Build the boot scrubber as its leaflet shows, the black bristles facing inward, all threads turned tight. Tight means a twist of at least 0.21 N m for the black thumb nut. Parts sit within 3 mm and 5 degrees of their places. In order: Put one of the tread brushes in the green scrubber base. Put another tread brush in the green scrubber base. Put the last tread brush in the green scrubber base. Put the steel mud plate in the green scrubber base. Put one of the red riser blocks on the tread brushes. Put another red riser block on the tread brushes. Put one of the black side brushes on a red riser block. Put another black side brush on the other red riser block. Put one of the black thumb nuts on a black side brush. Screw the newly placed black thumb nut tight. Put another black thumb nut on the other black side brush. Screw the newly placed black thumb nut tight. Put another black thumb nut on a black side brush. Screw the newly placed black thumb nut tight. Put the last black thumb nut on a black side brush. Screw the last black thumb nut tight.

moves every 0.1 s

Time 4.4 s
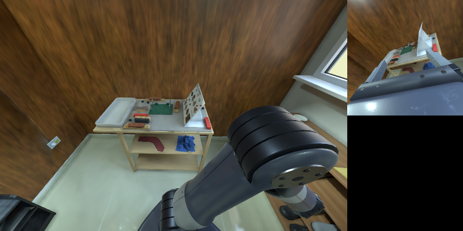C538 R574605331467507594592526530110e538537275

R499500501
R491501507499500492500
R478504516499500481463
R467506524498499472500
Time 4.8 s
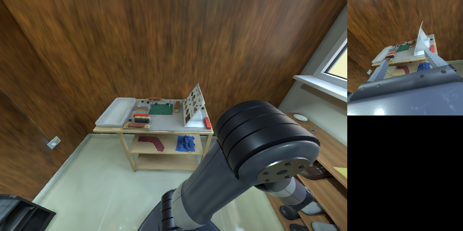C538 R568607336469514594595509530097e532535276

R463507527497497468500
R462508528497496466500
R463509528498495465500
R464509527498493466500
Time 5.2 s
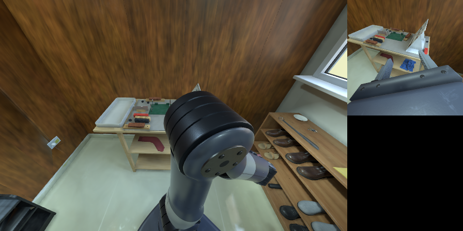C538 R553610349475533591585463537073e512531277

R463510527497491467500
R464511526496490467500
R464511525495489467500
R464512522495488467500
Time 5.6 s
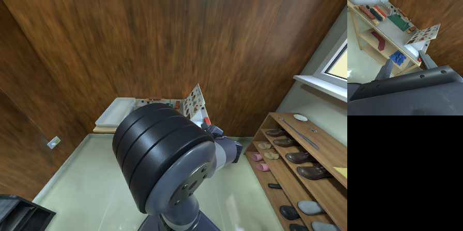C538 R537615360481550585551431552073e499531269

R464514520494487468500
R466516515492486469500
R467517511491485470500
R470516505492486474500
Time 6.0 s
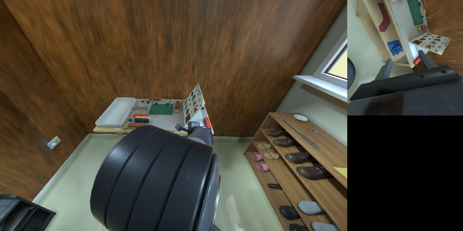C538 R522623366491567574504426567073e499532261

R474514501493488478500
R478514498494489481500
R479514496494489483500
R480514494494489484500
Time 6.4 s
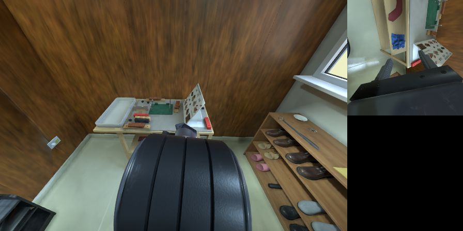C538 R512629365499575566472436572073e503532259

R480515493494488484500
R479516492494488484500
R476518489493486482500
R472521487492483480500
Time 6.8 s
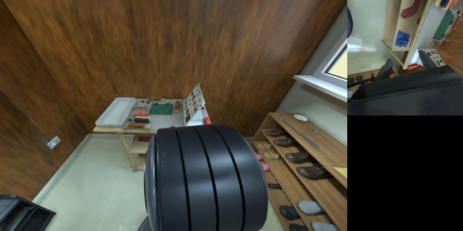C538 R503635361506580560446452569073e507532263

R471522486492481480500
R469524484491480480500
R474521486492483483500
R481515490494487488500
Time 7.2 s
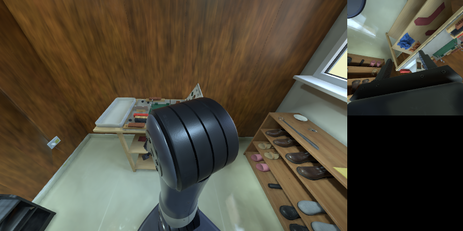C538 R490645354515584552417482553073e506531274

R489508494496493494500
R496504497498497498500
hold
R501500500500500500500
hold
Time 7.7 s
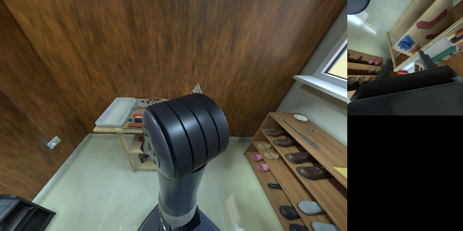C538 R488647353516585551414486549073e505531277

hold
hold
B505499500
B513497500
B522495500
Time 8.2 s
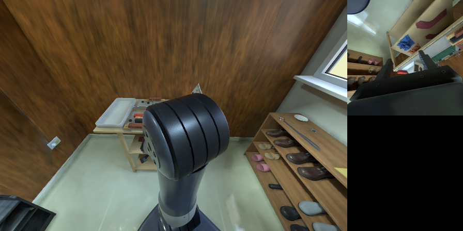C538 R488647354516585551414486549073e505531277

B530494500
B539492501
B545491501
B552489501
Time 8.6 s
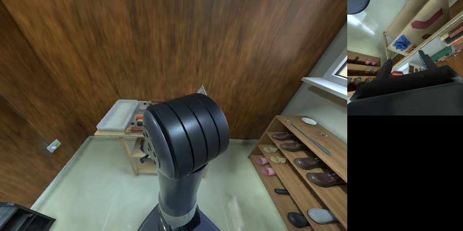C538 R488647354516585551414486549073e505531277

B557488500
B561487500
B564486501
B566486501
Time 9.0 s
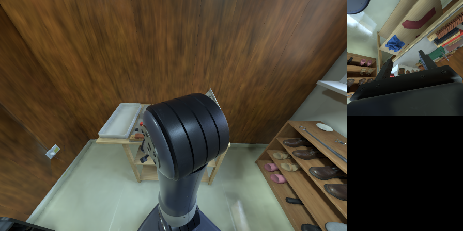C538 R488647353516585551414486550073e505531277

B569486501
B569486501
B567486501
B564487501
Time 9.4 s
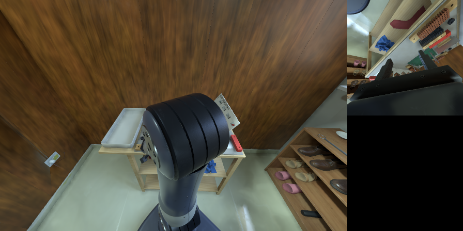C538 R488647353516585551414486550073e503531279

B560487501
B556488500
B551489500
B545491500
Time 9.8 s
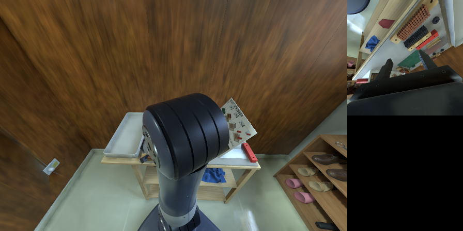C538 R488647353516585551414486550073e505531276

B537492501
B529494501
B521496500
B513497500
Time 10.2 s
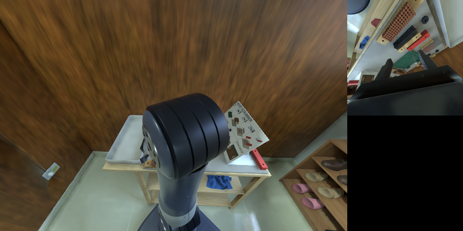C538 R488647353516585551414486550073e505531276

hold
hold
hold
hold
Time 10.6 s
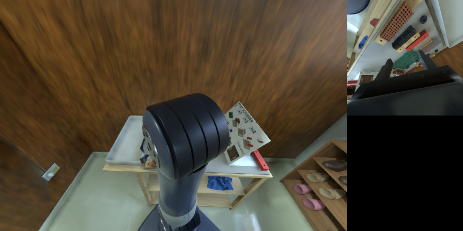C538 R488647353516585551414486550073e505531277

hold
R500502499496507509500
R499504498493514518500
R498504499491517521500
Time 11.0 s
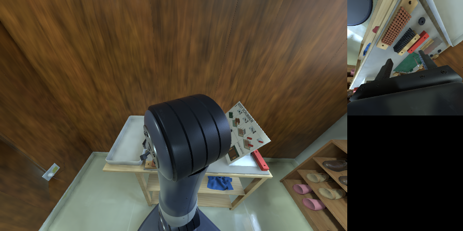C538 R488648353512588546420481556073e505531276

R497504498489519523500
R497505498487520523500
R497506498486521522500
R497507498485521521500
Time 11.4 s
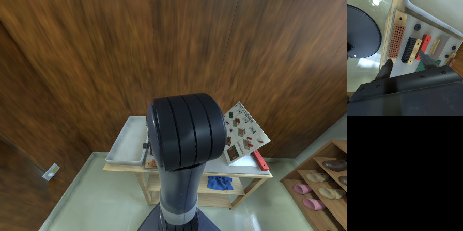C538 R487650352490595528453470583073e505531279

R497506498484521520500
R497507498482521518500
R497509498481521517500
R497515498482518514500
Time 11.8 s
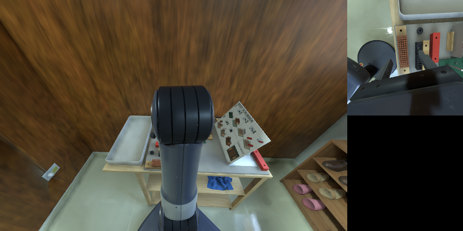C538 R486653351471595512485483597073e505532290

R498522498485515512500
R499533499491509507500
R500539500
R500535500
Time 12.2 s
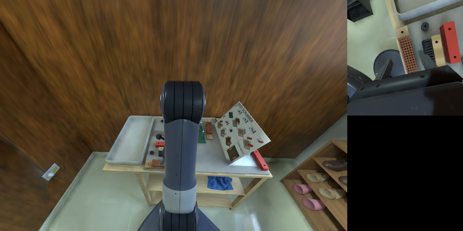C538 R485667350459591502505500600073e507538310

R500523500
R501511499
hold
hold
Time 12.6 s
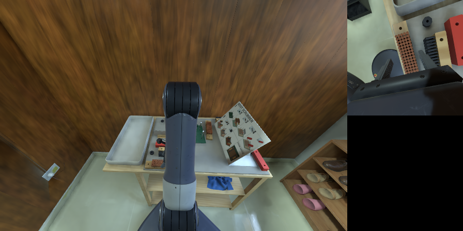C538 R485673350459591502505500600073e507541316

hold
hold
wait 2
R494509502
R489517504
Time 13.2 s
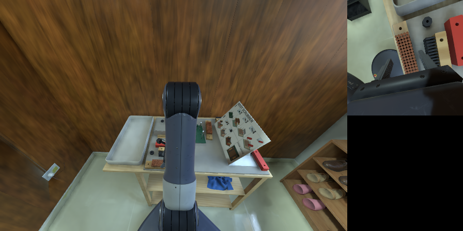C538 R484675351459591502504500600073e507542318

R489518504
R491516502
R493514500500500500500
R495512500
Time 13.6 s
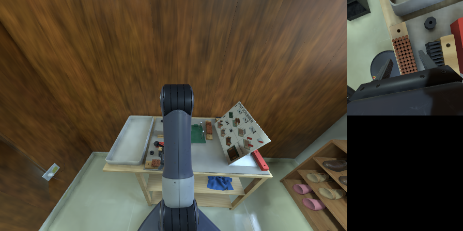C538 R480682352460591502504500600073e504547326

R497507500
hold
hold
R500500499500500500460
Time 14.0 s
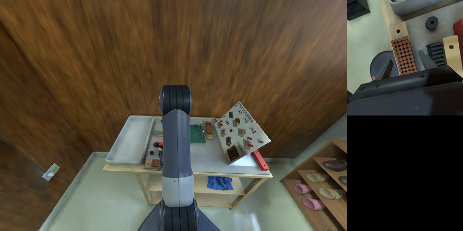C538 R479684352459591502504500600073e504548328

R500500500500500500460
R500500500500500500460
R501500500500500500460
R501500499500500500460
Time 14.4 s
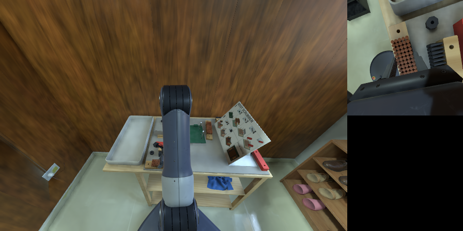C538 R479684352459591502504500600046e504548328

R500499499500500500490
R500499500500500500490
R500500500500500500490
hold
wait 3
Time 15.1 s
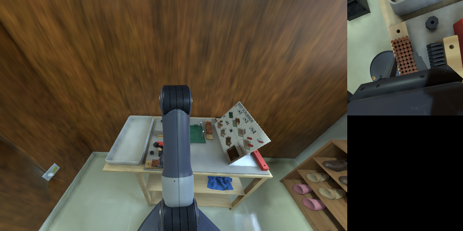C538 R479684352459591502504500600045e504548328

R500481499
R501463501
R507456509
R513459520
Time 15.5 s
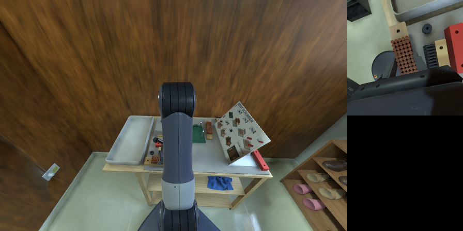C538 R480672353460591502504500600045e505541316

R519465531
R523474538
R525481542
R526484544
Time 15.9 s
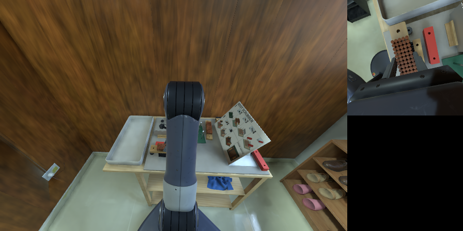C538 R490660369459591501504500600045e509540314

R526486544
R527488544
R527490543
R526491544
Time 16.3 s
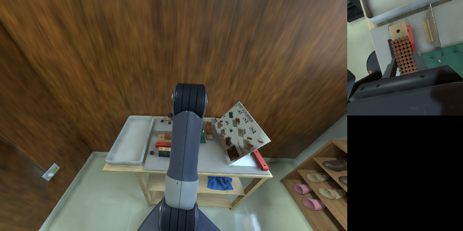C538 R502655388459591501504501600045e514546323

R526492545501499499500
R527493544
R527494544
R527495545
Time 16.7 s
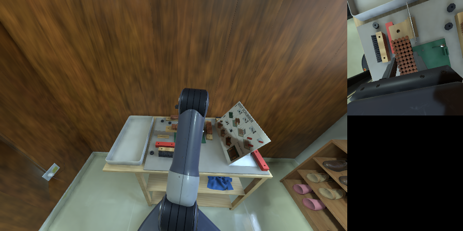C538 R514652408460592501503500600045e520555335

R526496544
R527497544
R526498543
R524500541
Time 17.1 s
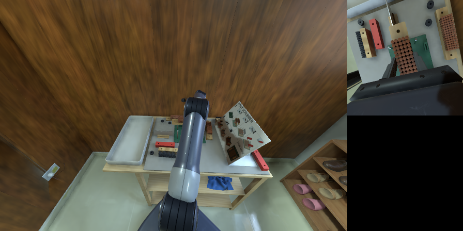C538 R525651425460592501503501600045e527573348

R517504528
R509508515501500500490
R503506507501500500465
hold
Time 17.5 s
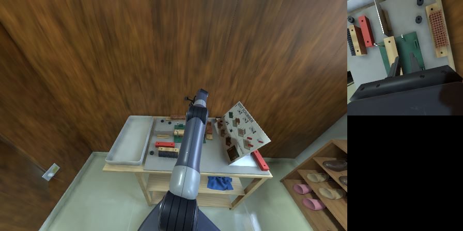C538 R531654435460591501503500600026e530586354

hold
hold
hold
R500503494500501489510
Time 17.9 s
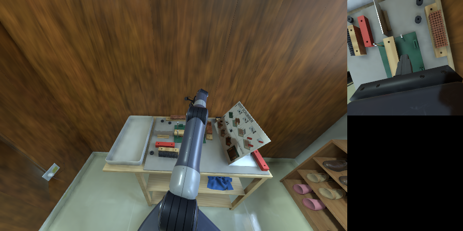C538 R531654436460592501503500600000e530586354

R500506488501502478540
R499507482501502472540
R500510478501502470540
R499513476500502469540
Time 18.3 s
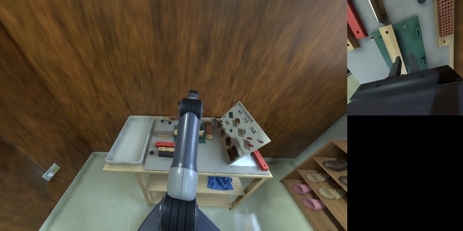C538 R531659429496600502506498600027e519571348

R498514475498502468540
R499518477497502469539
R500520481497502472500
R500520489498502482500
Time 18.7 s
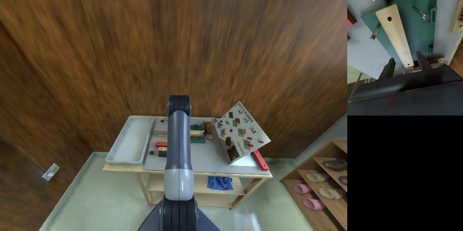C538 R531666420539592498507499600063e506568347

R500517496499501491500
R501511498
hold
hold
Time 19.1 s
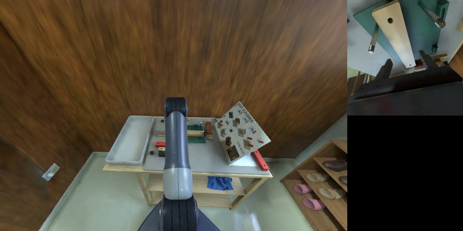C538 R531671419547588497508500600075e504571350

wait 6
R500499498
hold
hold
hold
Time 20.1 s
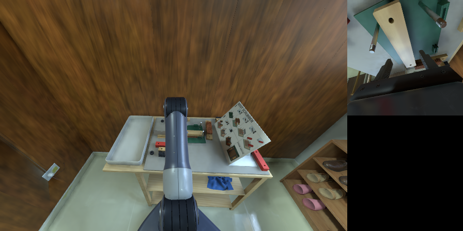C538 R531671418547588497508500600075e504571349

R504507498499500500500
R508516498
R509518498499500500500
R508515498
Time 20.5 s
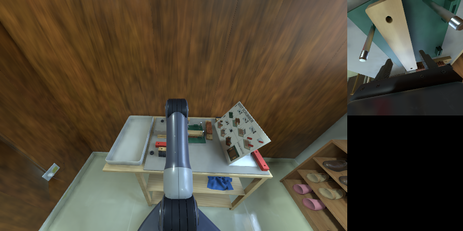C538 R534677418547588495508501600075e506574351

R507512499
R506510499
R503506499
hold
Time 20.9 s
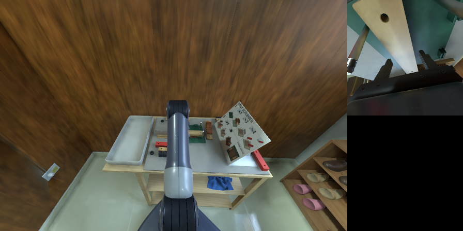C538 R536681417547588495508501600075e507576353

R500499499
R500499499500500500460
R500499499500500500460
R500499499500500500460
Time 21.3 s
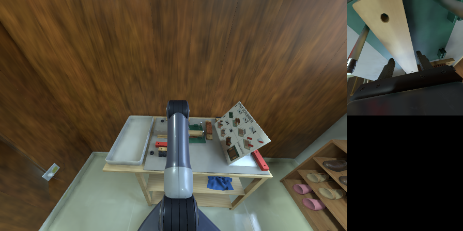C538 R536681417547588495508501600057e507576353

R500499499500500500460
R500499499500500500460
R500499499500500500490
R500499499500500500490
R500499499500500500490
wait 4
R502481503499501502500
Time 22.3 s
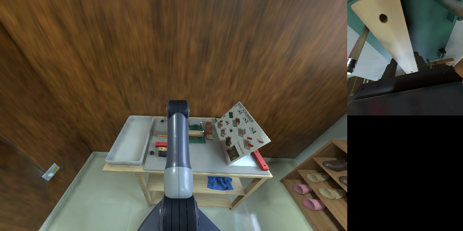C538 R536681417547588495508501600048e507576353

R504462507498502505500
R506451512497504508500
R508450513496506511500
R509448510496510515500
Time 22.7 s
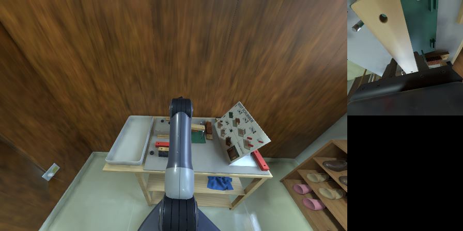C538 R538666422538592490512506599048e511573351

R511450503496515517500
R511457490496522519500
R511466476495527519500
R510476465495531518500
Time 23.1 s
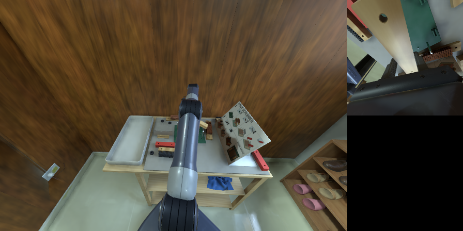C538 R542646421508597479535517592048e522574350

R508485459494532516500
R506491454492533514500
R506494453492533513500
R504496454493533513500
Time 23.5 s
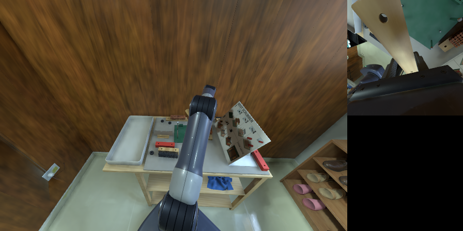C538 R545640401470592475570539559048e532564339

R503497457494533513500
R500501464497533513500
R498506471501533512500
R496515477503533512500
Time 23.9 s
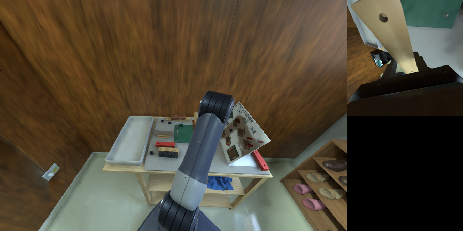C538 R546640387446584489580554524048e537553325

R495524480502533514500
R495532481500532516500
R495535481497530518500
R495538479495528520500
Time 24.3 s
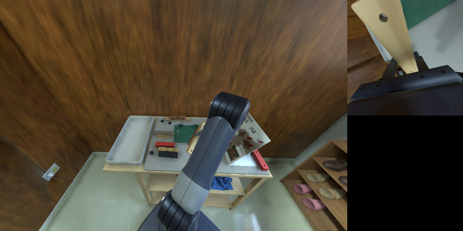C538 R543653377431568525565573482048e544552318

R496542478493526523500
R497543479493522523500
R497541482493518520500
R498535488496511512500
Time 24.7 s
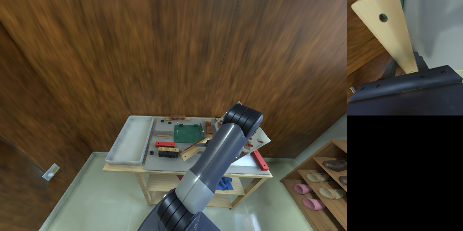C538 R541672369424547544528586457048e560566321

R499526495
R499513499500500500500
hold
hold
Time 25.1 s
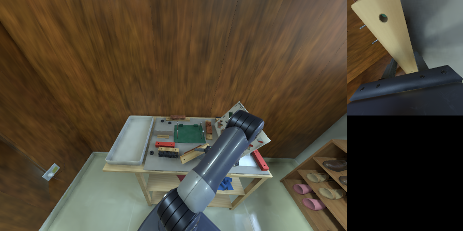C538 R541679367423544547523586455048e564572323

hold
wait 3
R499499501
hold
hold
